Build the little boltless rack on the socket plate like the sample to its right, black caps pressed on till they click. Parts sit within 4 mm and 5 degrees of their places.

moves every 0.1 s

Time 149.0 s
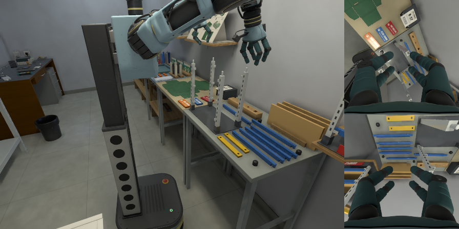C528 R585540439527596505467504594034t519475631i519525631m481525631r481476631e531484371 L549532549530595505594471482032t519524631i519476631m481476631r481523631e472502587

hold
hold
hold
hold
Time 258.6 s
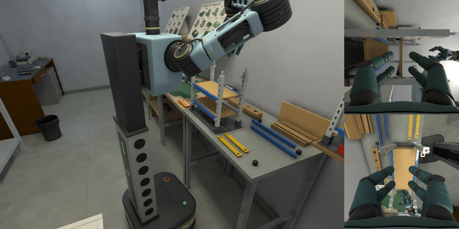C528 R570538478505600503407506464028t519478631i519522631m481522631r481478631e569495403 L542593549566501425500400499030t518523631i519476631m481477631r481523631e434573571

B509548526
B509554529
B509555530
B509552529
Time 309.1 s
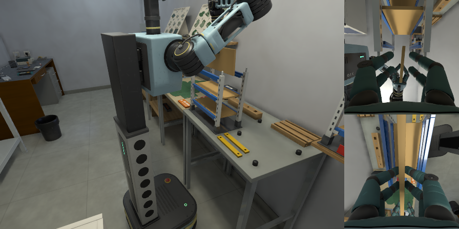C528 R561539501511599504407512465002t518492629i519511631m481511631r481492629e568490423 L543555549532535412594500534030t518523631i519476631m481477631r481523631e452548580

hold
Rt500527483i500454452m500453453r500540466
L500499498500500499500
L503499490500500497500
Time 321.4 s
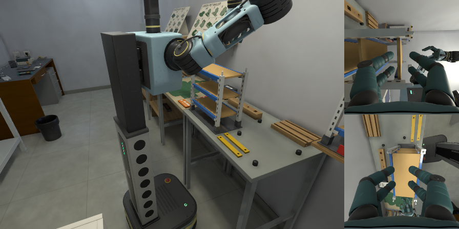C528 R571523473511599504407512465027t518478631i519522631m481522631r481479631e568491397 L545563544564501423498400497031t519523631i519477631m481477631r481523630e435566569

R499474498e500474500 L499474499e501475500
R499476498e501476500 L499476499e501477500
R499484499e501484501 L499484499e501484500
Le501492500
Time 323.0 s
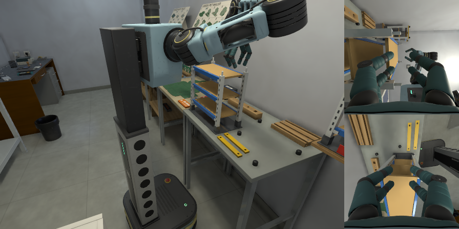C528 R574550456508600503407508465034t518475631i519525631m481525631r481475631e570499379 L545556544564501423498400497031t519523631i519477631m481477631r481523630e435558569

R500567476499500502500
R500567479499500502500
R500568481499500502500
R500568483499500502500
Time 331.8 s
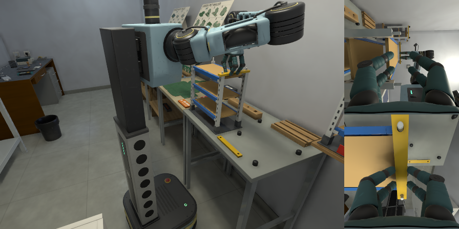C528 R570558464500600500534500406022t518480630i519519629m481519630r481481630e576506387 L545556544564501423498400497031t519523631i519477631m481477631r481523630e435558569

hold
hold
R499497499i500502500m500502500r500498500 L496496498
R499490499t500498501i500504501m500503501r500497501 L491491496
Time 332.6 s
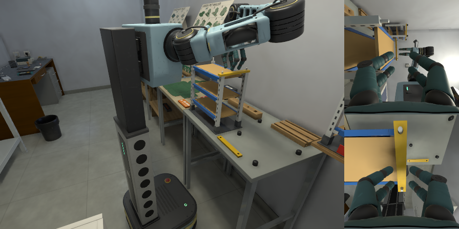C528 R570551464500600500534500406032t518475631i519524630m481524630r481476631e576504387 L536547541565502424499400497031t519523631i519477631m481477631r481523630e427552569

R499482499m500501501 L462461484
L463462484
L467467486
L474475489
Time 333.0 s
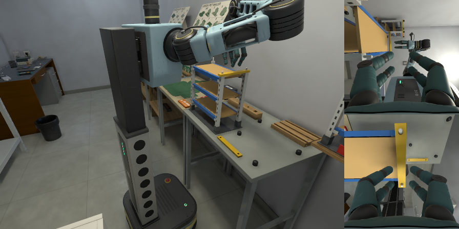C528 R570547464500600500534500406034t518475631i519525631m481525631r481475631e576502388 L526536537565502424499400497031t519523631i519477631m481477631r481523630e417550564

L482483493
hold
hold
hold
hold
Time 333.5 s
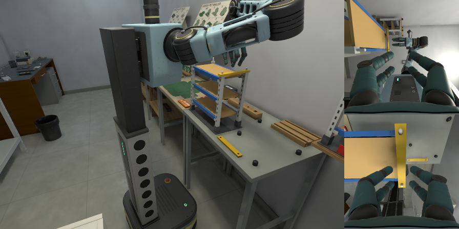C528 R570547464500600500534500406034t518475631i519525631m481525631r481475631e576502388 L522532535564501423498400497031t519523631i519477631m481477631r481523630e414551561

B500501499
B500506491
B500516475
B501528458
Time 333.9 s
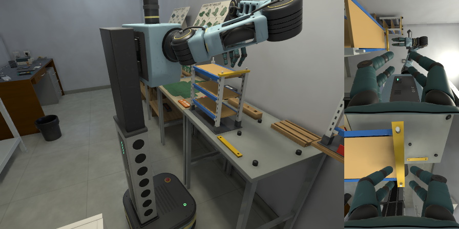C528 R570547462500600500531500405034t518475631i519525631m481525631r481475631e572502387 L523532535561502421498400497031t519523631i519477631m481477631r481523630e417551565

B502537446
B502543438
B503544435
B503542438
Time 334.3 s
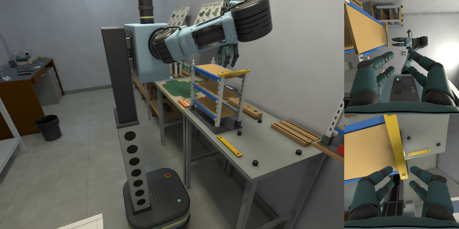C528 R561547461500600500513500401034t518475631i519525631m481525631r481475631e551502386 L529532542546501411498400498031t519523631i519477631m481477631r481523630e430551589

B502536446
B501527458
B501516474
hold
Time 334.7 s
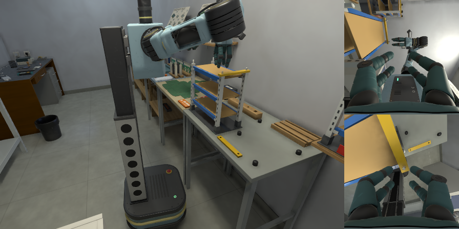C528 R556547461500600500500500400034t518475631i519525631m481525631r481475631e535502387 L535532544534501406497400498031t519523631i519477631m481477631r481523630e443551605

hold
hold
hold
hold
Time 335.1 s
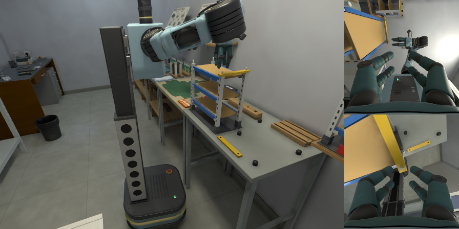C528 R556547459500600500500500400034t518475631i519525631m481525631r481475631e535502387 L535532543534501406497400498031t519523631i519477631m481477631r481523630e443551604

hold
hold
hold
hold
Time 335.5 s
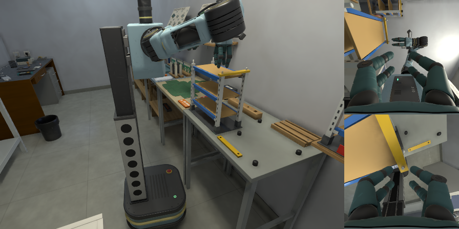C528 R556547460500600500500500400034t518475631i519525631m481525631r481475631e535502387 L535532544534501406497400498031t519523631i519477631m481477631r481523630e443551604

R501500489500503500500
R504501480500507500500
R507505465500514500500
R510511455500519500500
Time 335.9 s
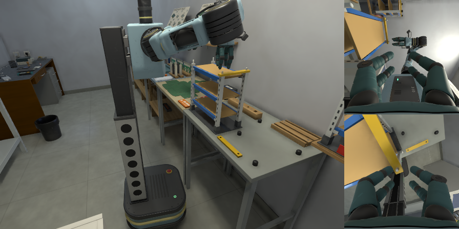C528 R558548455500600500493500400034t518475631i519525631m481525631r481475631e532504383 L535532544534501406497400498031t519523631i519477631m481477631r481523630e443551604

R511524451500524500500
R511536453500526500500
R509549463500527500500
R506557473499526500500
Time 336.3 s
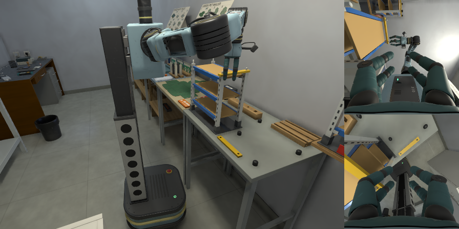C528 R562558439500600501465501406034t518475631i519525631m481525631r481475631e523512373 L535532543534501406497400498031t519523631i519477631m481477631r481523630e443551604

R504562482499525500500
R503564487499524499500
R502565489500524499500e496514497
R502566490500523499500e500511500
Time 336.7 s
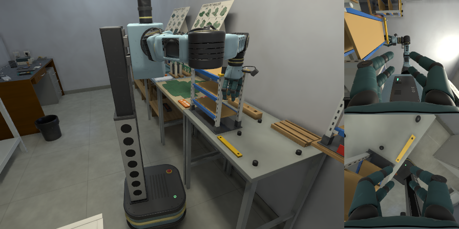C528 R563579434499600500440500420034t518475631i519525631m481525631r481475631e521518371 L535532544534501406497400498031t519523631i519477631m481477631r481523630e443551604

R502566490500523499500
R502566491500523499500
R502566491500523499500
R502565491500523499500
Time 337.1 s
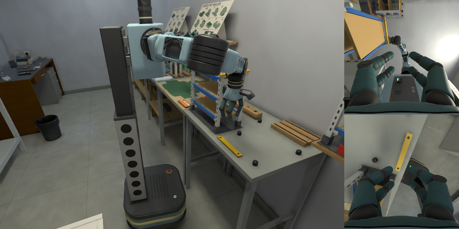C528 R564602431500600500421500439034t518475631i519525631m481525631r481475631e522523372 L535532543534501406497400498031t519523631i519477631m481477631r481523630e443551604

R502563491500522500500
R502559491500520500500
R501548493500516499500
R501536495500512499500
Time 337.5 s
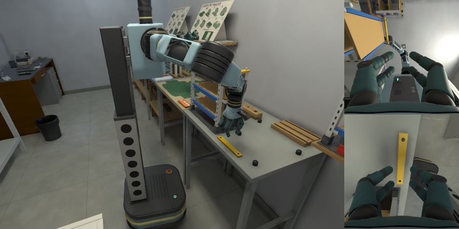C528 R565621428499600500409499459034t518475631i519525631m481525631r481475631e526528375 L535532543534501406497400498031t519523631i519477631m481477631r481523630e443551604

R500521497501508499500
hold
hold
R499501500500500499500
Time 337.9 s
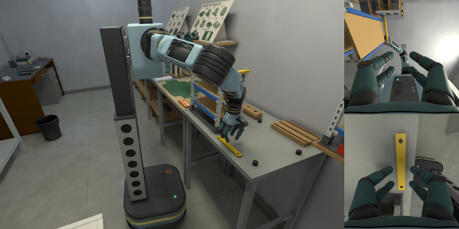C528 R566627427500600501406500466034t518475631i519525631m481525631r481475631e527530376 L535532543534501406497400498031t519523631i519477631m481477631r481523630e443551604

hold
hold
hold
R500506500
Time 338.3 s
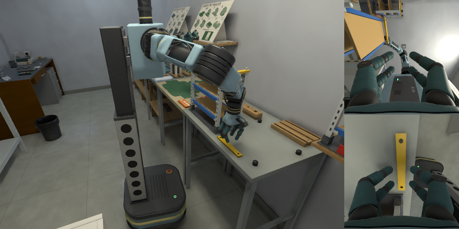C528 R566627427500600501406500465034t518475631i519525631m481525631r481475631e527530376 L535532543534501406497400498031t519523631i519477631m481477631r481523630e443551604

R500513500e508502507
R500519500
R500521501
R499520500
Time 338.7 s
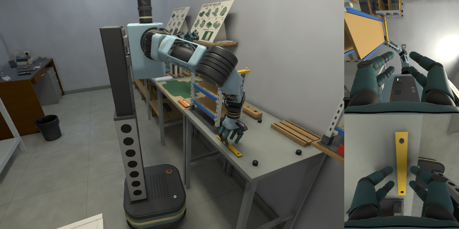C528 R566633427500600500406500465034t518475631i519525631m481525631r481475631e530531378 L535532543534501406497400498031t519523631i519477631m481477631r481523630e443551604

R499518500
R499514500
R499512500
R499508500
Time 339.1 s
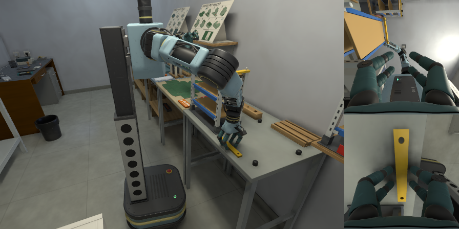C528 R566638427500600500406500465034t518475631i519525631m481525631r481475631e531533380 L535532543534501406497400498031t519523631i519477631m481477631r481523630e443551604

hold
hold
hold
Rt500506500i500494500m500494500r500506500
Rt500504499i500496499m500496499r500504499
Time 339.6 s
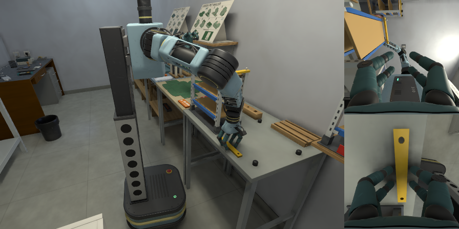C528 R566638427500600500406500465033t518475631i519525631m481525631r481476631e532534380 L535532544534501406497400498031t519523631i519477631m481477631r481523630e443551604

Rt500509497i500487496m500486496r500513496
Rt500514495i500478492m500477492r500521492
R500500499t500515495i500477491m500476491r500522491 L499499501
R500491499i500481493 L495499509
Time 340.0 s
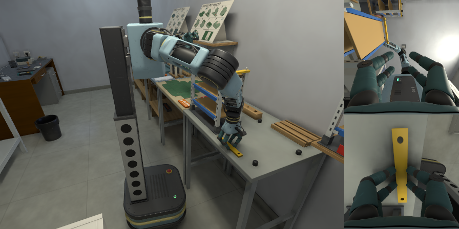C528 R566639428500600500406500465018t518482629i519517629m481517629r481483629e532534380 L535532544534501406497400498031t519523631i519477631m481477631r481523630e443551604

R499480500t500512496m500480492 L491500519
R499464501500498500500 L486500533
R497452503500495500500i500481492 L482499543
R497442505500491500500 L482499543
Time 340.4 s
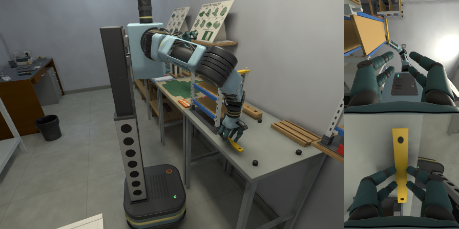C528 R566629428500600501407501463018t518482629i519517630m481517630r481483629e529530377 L532532553534501406497400498031t519523631i519477631m481477631r481523630e440554601

R496435507500487500500 L485500535
R496431508500484500500 L491500521
R495430509500483501500e488481490 L495500510
R495429509499483501500e490482493
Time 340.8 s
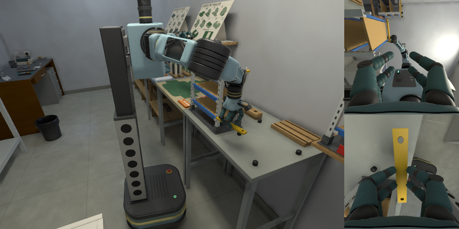C528 R565607430501600501414501449018t518482629i519517630m481517630r481483629e523524372 L528532562534501406497400498031t519523631i519477631m481477631r481523630e438556600

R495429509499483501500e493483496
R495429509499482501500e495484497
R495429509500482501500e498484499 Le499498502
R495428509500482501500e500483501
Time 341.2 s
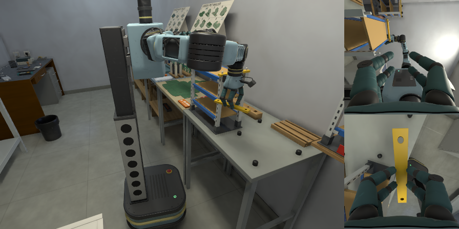C528 R564583434501600500426501433018t518482629i519517630m481517630r481483629e520519371 L528532562534501406497400498031t519523631i519477631m481477631r481523630e438556600

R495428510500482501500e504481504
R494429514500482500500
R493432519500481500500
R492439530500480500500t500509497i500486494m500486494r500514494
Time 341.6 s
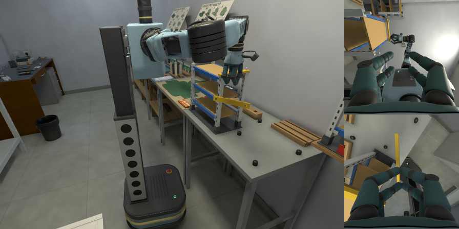C528 R562560438501600501441501419000t518491626i519504625m481506626r481494625e522512373 L528532562534501406497400498031t519523631i519477631m481477631r481523630e438555600

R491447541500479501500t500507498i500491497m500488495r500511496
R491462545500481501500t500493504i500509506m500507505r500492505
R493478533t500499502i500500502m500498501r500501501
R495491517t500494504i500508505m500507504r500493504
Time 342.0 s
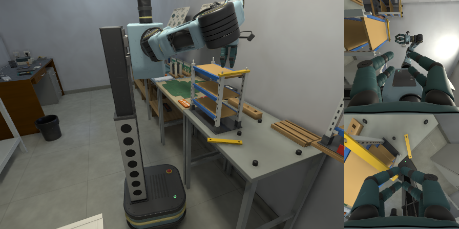C528 R560547450500600500458500409000t518489628i519506627m481507628r481492628e531505381 L528532562534501406497400498031t519523631i519477631m481477631r481523630e438555600

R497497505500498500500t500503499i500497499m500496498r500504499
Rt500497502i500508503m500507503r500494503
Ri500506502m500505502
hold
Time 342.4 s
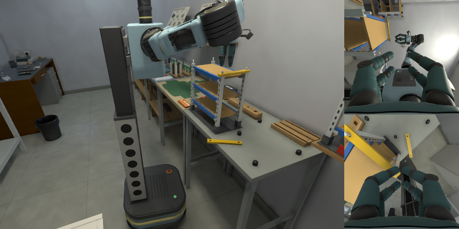C528 R559545452500600500461500408007t518487631i519511630m481511630r481489630e532504382 L528532562534501406497400498031t519523631i519477631m481477631r481523630e438555600

Ri500504501m500504501r500496501
R500503494500498500500t500489500i500512500m500512500r500488500
R501507485500495500500i500512500m500512500
R503517474500490500500
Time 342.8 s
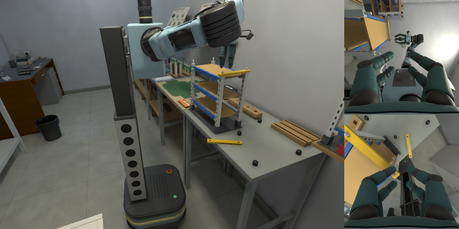C528 R560546451500600500463500407025t518479631i519520631m481520631r481480631e531505381 L528532563534501406497400498031t519523631i519477631m481477631r481523630e438555600

R504528464500486500500
R505540461500485500500
R504550465500486500500
R503559474500490500500
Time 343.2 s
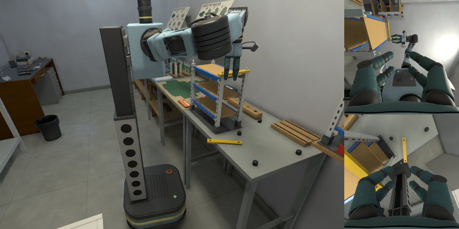C528 R562558439500600500478500403033t518475631i519525631m481525631r481475631e524513374 L528532562534501406497400498031t519523631i519477631m481477631r481523630e438555600

R501564484500494500500
R500567492
R499567497e501514500
R499568499e505512503
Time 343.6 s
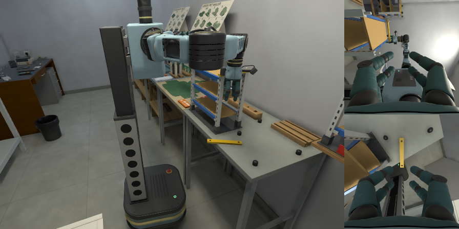C528 R562580435499600500483500401034t518475631i519525631m481525631r481475631e521519371 L528532562534501406497400498031t519523631i519477631m481477631r481523630e438555600

R498568499
R498568500500500499500
R498568500
R499567500
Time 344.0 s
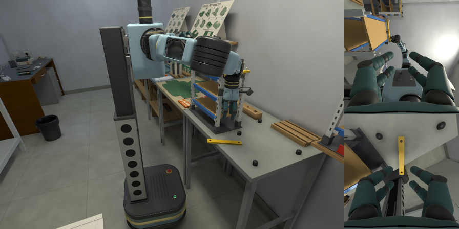C528 R562603435499600500483500401034t518475631i519525631m481525631r481475631e525524374 L528532562534501406497400498031t519523631i519477631m481477631r481523630e438555600

R499565500
R499556500
R499544501e512512511
R499528501e509508509
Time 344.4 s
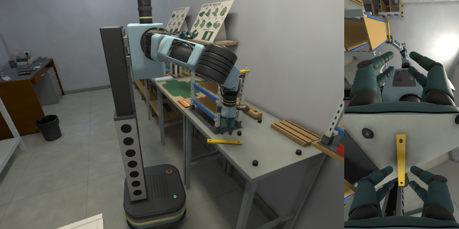C528 R562623435499600500483500401034t518475631i519525631m481525631r481475631e530530378 L528532562534501406497400498031t519523631i519477631m481477631r481523630e438555600

R499514500e505503505
hold
hold
hold
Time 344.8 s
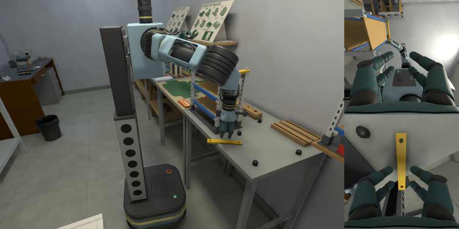C528 R562626435500600500483500401034t518475631i519525631m481525631r481475631e531531379 L528532562534501406497400498031t519523631i519477631m481477631r481523630e438555600

hold
hold
hold
R500499500
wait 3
R499507500
R499514500
R499520499500499499500
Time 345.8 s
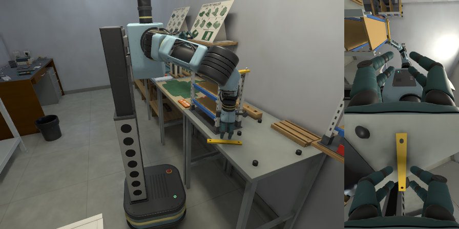C528 R562628435500600500483500401034t518475631i519525631m481525631r481475631e531531380 L528532562534501406497400498031t519523631i519477631m481477631r481523630e438555600

R499522499
R499521499
R499518500
R499515500
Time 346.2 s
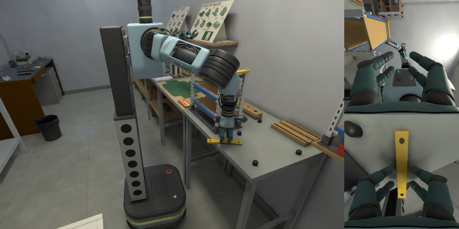C528 R562636435500600500484500401034t518475631i519525631m481525631r481475631e533534382 L528532562534501406497400498031t519523631i519477631m481477631r481523630e438555600

R499513499
R499509499
hold
hold
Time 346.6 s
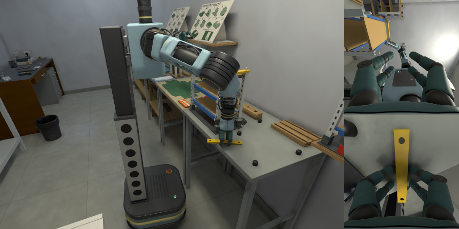C528 R562638435501600500484500401034t518475631i519525631m481525631r481475631e534536383 L528532562534501406497400498031t519523631i519477631m481477631r481523630e438555600

hold
hold
Rt500511500i500489500m500489500r500511500
Rt500506498i500492498m500492498r500508498
Rt500512496i500482494m500482494r500517494
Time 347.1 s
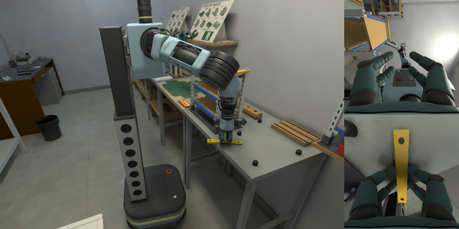C528 R562638435501600500484500401021t518481630i519519630m481520630r481482630e534536383 L528532562534501406497400498031t519523631i519477631m481477631r481523630e438555600

Rt500516494i500476490m500475490r500523490
R499499500i500478491m500478491
R499495500t500514495m500479492
R499491500
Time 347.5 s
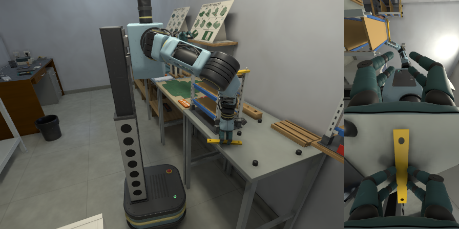C528 R562638435500600500484500401018t518483630i519518630m481518630r481483630e534536383 L528532562534501406497400498031t519523631i519477631m481477631r481523630e438555600

R499487499
R499486499
R499487500
R499490500
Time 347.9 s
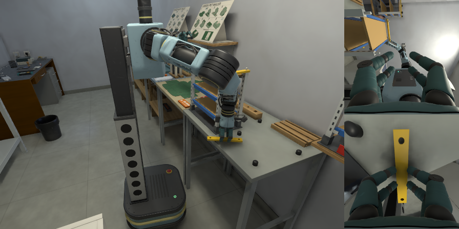C528 R562634435501600500484500401018t518483630i519518630m481518630r481484630e532534381 L528532562534501406497400498031t519523631i519477631m481477631r481523630e438555600

R500493500
hold
hold
hold
R499492499
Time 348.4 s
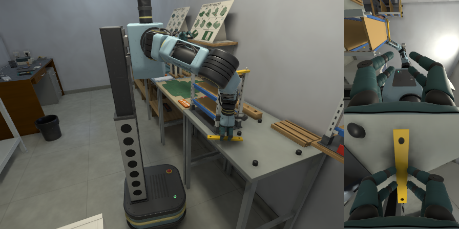C528 R562633435501600500484500401018t518483630i519518630m481518630r481484630e532533381 L528532562534501406497400498031t519523631i519477631m481477631r481523630e438555600

R500483500
R501470500
R501460500
R502450500e490482489
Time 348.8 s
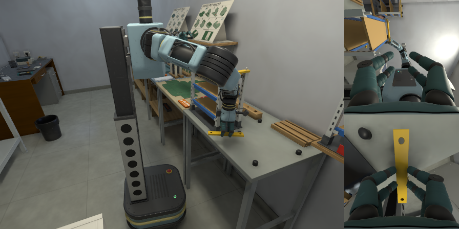C528 R563624435501600500484500401018t518483630i519518630m481518630r481484630e530531378 L528532562534501406497400498031t519523631i519477631m481477631r481523630e438555600

R503443501e489479488
R503438501
R502437501
R502436501
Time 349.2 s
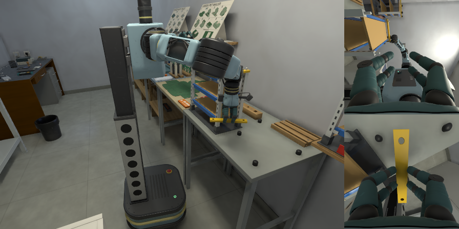C528 R564605436501600500484500401018t518483630i519518630m481518630r481484630e526524374 L528532562534501406497400498031t519523631i519477631m481477631r481523630e438555600

R502436501
R503436500
R503436501
R503436501
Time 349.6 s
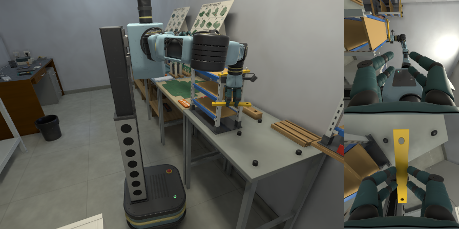C528 R565583436501600500484501401018t518483630i519518630m481518630r481484630e523520372 L528532562534501406497400498031t519523631i519477631m481477631r481523630e438555600

R502436501e501482502
R502436503e504479505
R502437506500499501500
R502440514500497501500
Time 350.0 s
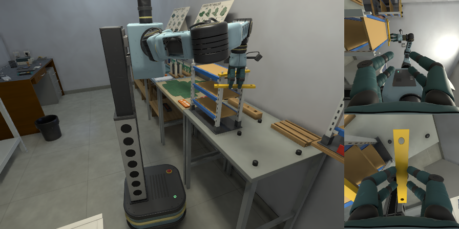C528 R566565437501600500484501401018t518483630i519518630m481518630r481484630e524513373 L528532562534501406497400498031t519523631i519477631m481477631r481523630e438555600

R501444524500494501500
R500453538500491500500
R499464549500489500500
R497478556500487500500
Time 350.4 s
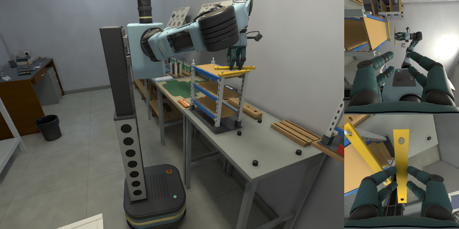C528 R567546448501600500493500400018t518483630i519518630m481518630r481484630e532506381 L528532562534501406497400498031t519523631i519477631m481477631r481523630e438555600

R496488560500486500500
R495495562500486500500e529483547
R493498563500486500500e526485550
R491500563501487500500e522486551
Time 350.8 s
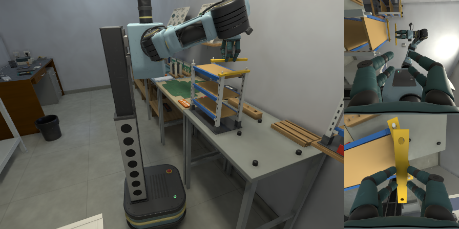C528 R566543468500600499509499400018t518483630i519518630m481518630r481484630e542500397 L528532562534501406497400498031t519523631i519477631m481477631r481523630e438555600

R489501562501489500500e520492552
R487501562501490500500e516492553
R485501561501492500500
R482501561501493500500
